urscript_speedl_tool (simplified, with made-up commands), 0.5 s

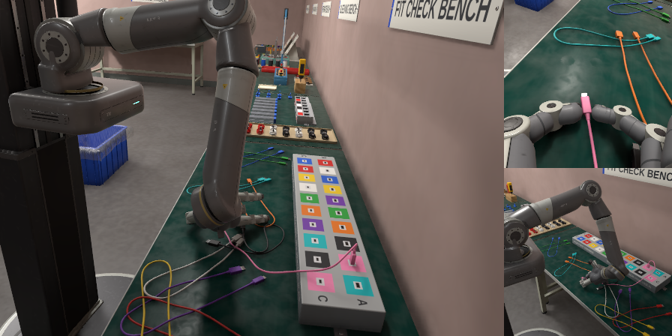R -62 519 876, -5 58 81, 97 -15 17, 11, tips 0 -20 158, 30 120 161, 0 15 160, -30 125 157. Base. Camera 1280, 2 39 92, 100 -6 0

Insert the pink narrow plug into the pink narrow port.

speedl(in_tool([0.000, 0.000, 0.000, 0.00, 0.00, 0.00]), a=5)
rq_move(255)
set_thumb([0.000, 0.004, -0.002])
set_index([0.000, -0.002, 0.002])
set_middle([0.000, -0.010, -0.004])
set_ring([0.000, -0.004, 0.004])
set_base([0.000, 0.000, 0.000])
